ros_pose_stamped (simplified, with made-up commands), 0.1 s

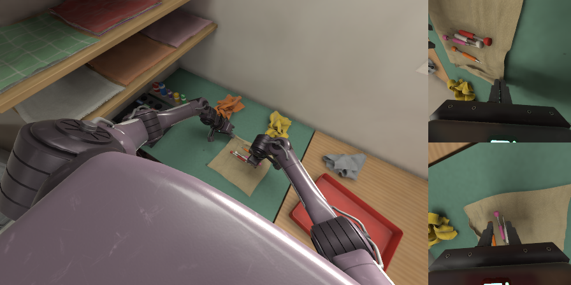R 509 67 56, 21 -3 -98, -97 13 -21, 28. L 576 247 28, 34 -47 -81, 0 87 -50, 2. Base. Head 35 59. Camera 112 41 808, 41 29 -86, 57 -82 0
right_pose: {position: {x: 0.5088, y: 0.0667, z: 0.0562}, orientation: {x: -0.653, y: 0.750, z: -0.081, w: 0.067}}
right_gripper: {position: 0.0282}
left_pose: {position: {x: 0.5761, y: 0.2473, z: 0.0280}, orientation: {x: -0.045, y: 0.951, z: -0.256, w: 0.167}}
left_gripper: {position: 0.0017}
base: {forward: 0.0000, left: 0.0000, turn_left: 0.000}
head: {pan: 0.608, tilt: 1.037}

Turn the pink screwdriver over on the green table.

right_pose: {position: {x: 0.5146, y: 0.0688, z: 0.0551}, orientation: {x: -0.655, y: 0.746, z: -0.088, w: 0.078}}
right_gripper: {position: 0.0242}
left_pose: {position: {x: 0.5762, y: 0.2475, z: 0.0281}, orientation: {x: -0.045, y: 0.951, z: -0.255, w: 0.167}}
left_gripper: {position: 0.0038}
base: {forward: 0.0000, left: 0.0003, turn_left: 0.000}
